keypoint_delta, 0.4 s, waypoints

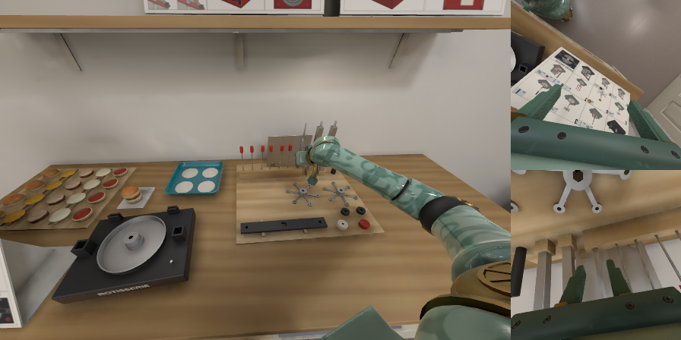R 196 418 571, -6 70 71, -100 0 -8, 35. L -707 184 51, 0 100 0, -92 0 -39, 110. Base. Head -23 39. Camera 1430, 0 63 78, 100 0 0

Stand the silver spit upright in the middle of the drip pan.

R495535539502501499502501500 L500500500 B500500500
